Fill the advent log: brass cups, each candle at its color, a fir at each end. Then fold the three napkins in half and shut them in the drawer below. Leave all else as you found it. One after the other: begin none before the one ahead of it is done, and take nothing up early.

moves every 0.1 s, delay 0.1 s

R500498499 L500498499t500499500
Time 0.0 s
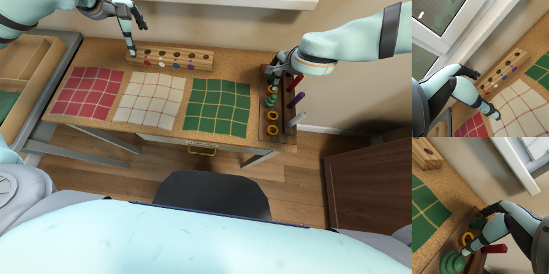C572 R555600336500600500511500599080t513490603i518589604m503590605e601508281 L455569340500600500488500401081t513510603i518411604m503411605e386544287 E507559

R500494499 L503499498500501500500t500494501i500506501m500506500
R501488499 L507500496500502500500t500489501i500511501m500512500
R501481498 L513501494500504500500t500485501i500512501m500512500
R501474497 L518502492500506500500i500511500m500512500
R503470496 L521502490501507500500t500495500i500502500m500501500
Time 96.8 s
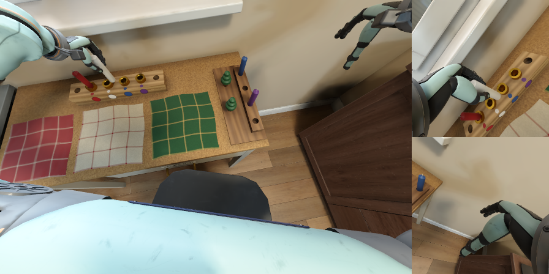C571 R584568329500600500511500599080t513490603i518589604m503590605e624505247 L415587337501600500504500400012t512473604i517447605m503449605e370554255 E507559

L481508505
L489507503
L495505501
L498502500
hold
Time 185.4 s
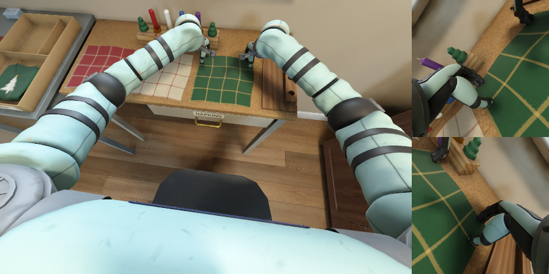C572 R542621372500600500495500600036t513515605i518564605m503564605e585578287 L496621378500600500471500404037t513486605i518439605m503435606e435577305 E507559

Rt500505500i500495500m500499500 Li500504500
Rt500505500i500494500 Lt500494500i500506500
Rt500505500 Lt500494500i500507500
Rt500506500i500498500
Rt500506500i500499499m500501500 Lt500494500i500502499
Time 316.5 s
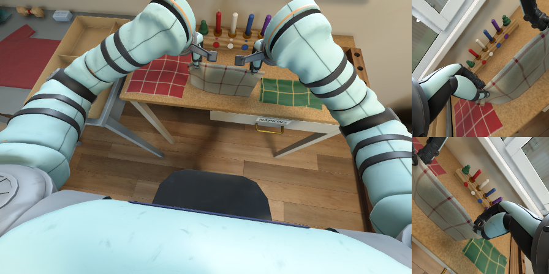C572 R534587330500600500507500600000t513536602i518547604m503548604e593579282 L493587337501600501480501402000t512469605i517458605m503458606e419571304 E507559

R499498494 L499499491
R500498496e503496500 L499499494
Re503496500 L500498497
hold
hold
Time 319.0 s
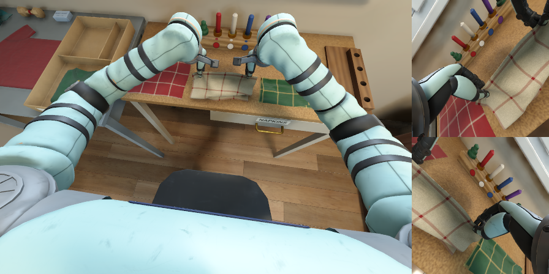C572 R536605343499599487506513599000t513536602i518547604m503548604e590584281 L494606346498599489480489403000t512469605i517458605m503458606e423579301 E507559

R502509512496500500500 L501509513495500501500
R502509513496500500500 L502509512495500501500
R501509513496500501500 L502509512496500501500
R501509513496500501500 L502509512496500501500
R502509513497500500500 L501508513496500501500
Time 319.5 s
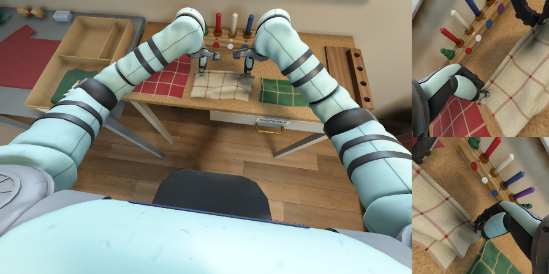C572 R537612350499597478506522597000t513536602i518547604m503548604e585582284 L495612354496598479480479404000t512469605i517458605m503458606e429579303 E507559

R502509513496500500500 L501508514496500501500
R502507514496500500500 L502508513496500501500
R502506513497500500500 L502506513496500501500
R502506512497500500500 L501506511497500500500
R501505509497500501500 L501504509498500500500
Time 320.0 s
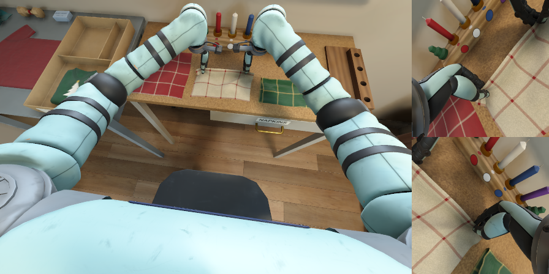C572 R538617358499595470506530595000t513536602i518547604m503548604e579579288 L496617361494595470481470407000t512469605i517458605m503458606e436576305 E507559

R501502507498500501500 L501503507498500501500
R501501504499500500500 L501501504
R500500502 L500500502500500500500
hold
L500498499
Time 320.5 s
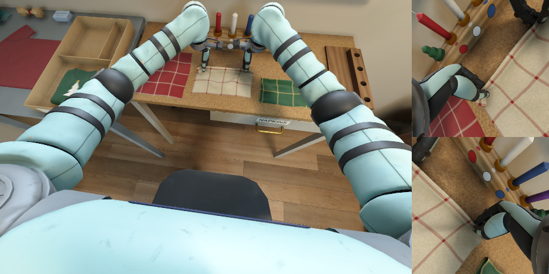C572 R538620362498594466506534594000t513536602i518547604m503548604e575576290 L496620365493594467481466408000t512469605i517458605m503458606e441575306 E507559

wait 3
Rt500502499 Lt501487496i500507497m501506497
R500498499t500496501i500502501m500504501 Lt501495498i500499500m500498499
Rt500488502i500509501m500509501 Lt500506499i500489500m500489500
Rt500485502i500512501m500510501 Lt500511500i499488500m500486500
Lt500513500i500485500m500488499
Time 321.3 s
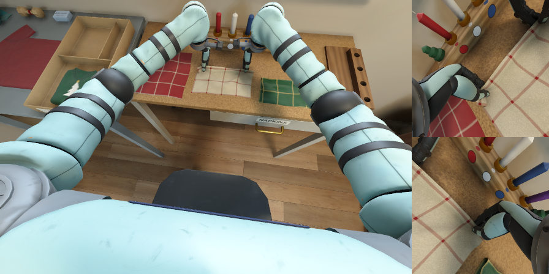C572 R539620362498594466506534594005t513532603i518549605m503551605e575576290 L496620365493594467481467408001t513469605i518455606m503455606e441575306 E507559

Lt500508500i500490500m500491499
hold
Rm500501500
Rt500499500
L500498499
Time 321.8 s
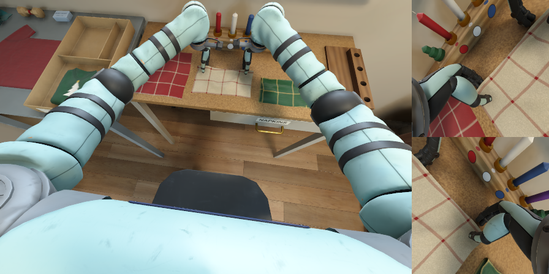C572 R539620362498594466506534594026t513520604i518559605m503559605e575576290 L496620365493594467481467408026t513480604i518442605m503441605e441575306 E507559

hold
R500497499 L500497499
hold
R500496499 L499497500
R500496500 L499496500
L500496500
R500497499
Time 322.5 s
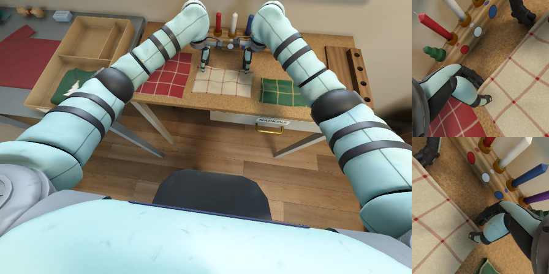C572 R538619363498594466506534594026t513520604i518559605m503559605e575576291 L496619366493594467481467408027t513480604i518441605m503441605e441574306 E507559

R500497499 L500497499
R500497499 L500497499
R500497499 L500497499
hold
hold
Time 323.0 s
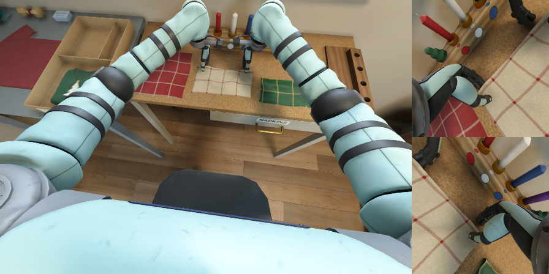C572 R539618363498594466506534594026t513520604i518559605m503559605e575575291 L496618366493594467481467408027t513480604i518441605m503441605e441574307 E507559

R500496499501500500500 L500495499501500500500
R500493499502500500500 L500492499502500499500
R500489499504500499500 L500490499504500499500
R500487498505500499500 L500488499505500499500
R500488498505500500500 L500488499504500499500
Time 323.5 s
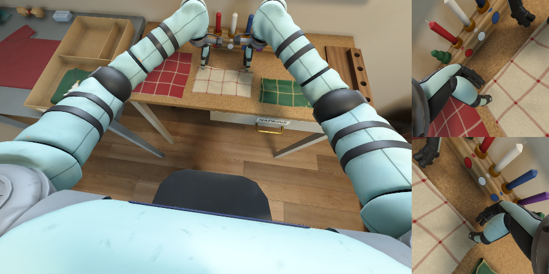C572 R539615363499596470506530595026t513520604i518559605m503559605e576575290 L497616366494596472480471406027t513480604i518441605m503441605e440574307 E507559

R501490499504500500500 L499490499504500499500
R501492500 L499492499
R499494499502500500500 L500495499501500500500
R499497499 L500497499501500500500
hold
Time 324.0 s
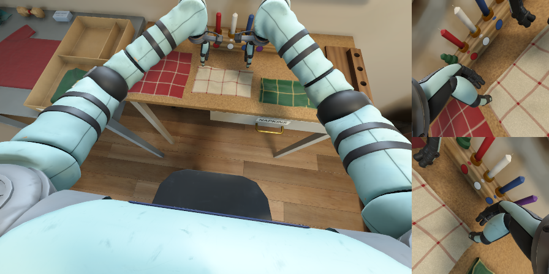C572 R539612364499597476506524597026t513520604i518559605m503559605e578576290 L497612367495597476480476405027t513480604i518441605m503441605e437573307 E507559

hold
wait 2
R500494498 L500494499
R500485498e492491497 L500485498501500500500e506491496
R500477499e486482494 L500477498e510483491
R500475497e484477493 L500475497e512478490
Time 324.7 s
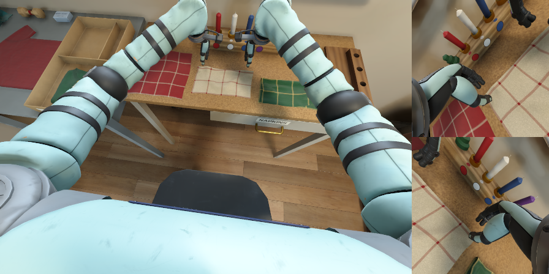C571 R539611364499597476506524597026t513520604i518559605m503559605e577576290 L496611367495597477480477405027t513480604i518441605m503441605e438574306 E507559

R500482496e484480493 L500482497e513481490
R500491499e484487495 L500491499e513488491
R500500500e487497497 L500499500499500500500e510499495
Re494503500
hold
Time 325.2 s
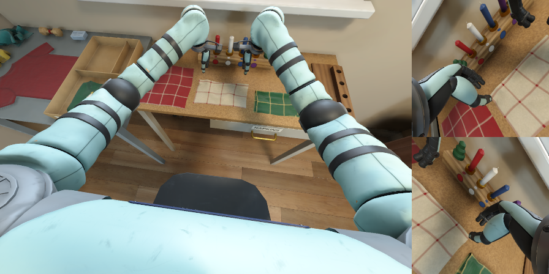C568 R540615371498597476506524597026t513520604i518559605m503559605e571580293 L498615374495597477480476405027t513480604i518441605m503441605e444578308 E507559

hold
hold
B500501500
B500508500
B500520500
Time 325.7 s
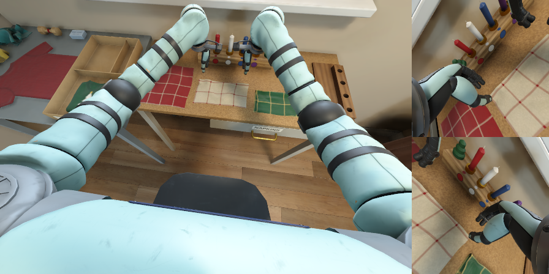C568 R540614370499597476506524597026t513520604i518559605m503559605e570580292 L497614373495597477480476405027t513480604i518441605m503441605e444578308 E507559

B500532500
B500543500
B500551500
B501558499
B501561499
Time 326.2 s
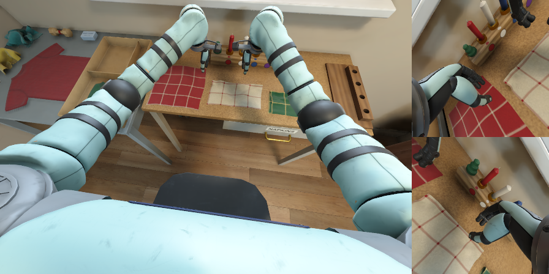C568 R539614370499597476506524597026t513520604i518559605m503559605e570580292 L497614373495597477480476405027t513480604i518441605m503441605e443578308 E507559

B500562500
B500561500
L500498498 B501557500
B501551500
B500542500
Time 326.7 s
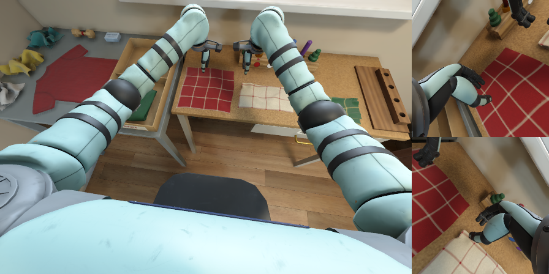C568 R540614370499597476506524597026t513520604i518559605m503559605e571580292 L498614373496597477480476405027t513480604i518441605m503441605e445578308 E507559

B500531500
B500519500
B500508500
hold
hold
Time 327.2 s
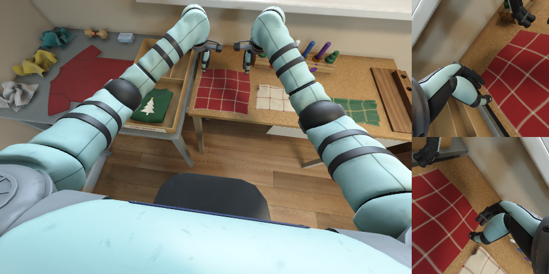C569 R541614370499597476506524597026t513520604i518559605m503559605e573580292 L498614373496597477480476405027t513480604i518441605m503441605e446578308 E507559

hold
hold
R498500497501500500500t500497500i500503500m500503500 L498500497501500500500t500503500i500497500m500497500
R500502495502501500500t500491500i500509500m500509500 L499502495502499500500t500509500i500492500m500492500
R501503492503501499500t500489500i500510500m500510500 L500503494503499499500t500511500i500490500m500490500
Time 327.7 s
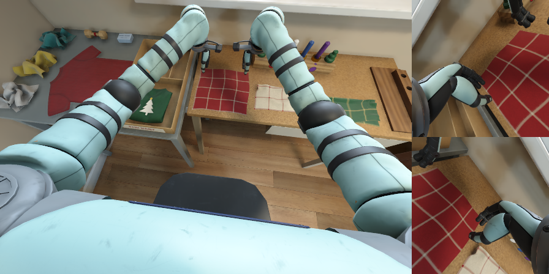C568 R540615370499597477506523597027t513520604i518559605m503559605e571580292 L498615373495597477480477405028t513480604i518441605m503440605e444578307 E507559

R500505490503501499500i500508500m500508500 L499505493503499499500i500492500
R499508489504502500500 L498508491504498499500
R499509488505502500500 L498510489505498499500
R499510486506502499500 L498510488506498499500
R498511484506502499500 L499511488506497499500
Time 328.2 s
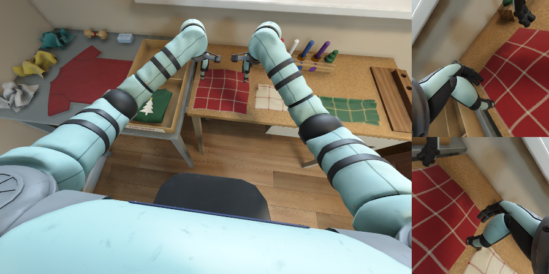C568 R540619366499599484509516598048t513509604i518570605m503570605e574588286 L497619369497599484482484403048t513491604i518431605m503431605e439584304 E507559

R499512484506502499500 L498512487506497499500
R499512485506503499500 L498512488506498499500
R499512487505503500500 L498513489506498499500
R499513488505502500500 L498513490505498499500
R499513491 L499512494
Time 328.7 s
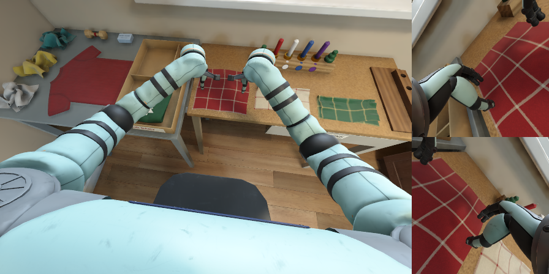C568 R539626358500600495514505599048t513509604i518570605m503570605e578597277 L496627364500600496487496401048t513491604i518430605m503430605e434592297 E507559

R500511496501500500500 L500510497501500500500
R500509498 L500509498
R500507499 L500507499
R500504499 L500503499
R500501499 L500501499
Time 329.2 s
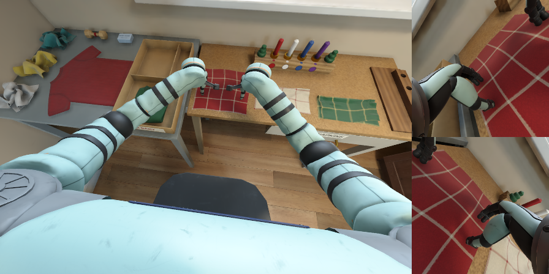C568 R539633356500600498515502599048t513509604i518570605m503570605e579600274 L496633362500600499488499401048t513491604i518430605m503430605e433595295 E507559

R500500499
hold
R500500499500500500500
Lm501500501
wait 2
Ri500490500m500491500
Ri501491501m500492501
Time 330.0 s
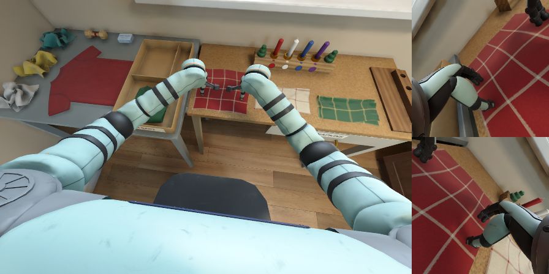C568 R539634357500600499515501599048t513509604i518570605m503570605e579600274 L496634363500600499488499401049t513491604i518430605m503431605e433595295 E507559

Ri500491501m500492501 Lm501499500
Ri500491500m500491500
Ri500491499m500490499
Ri500493499m500490499
Rm500491499
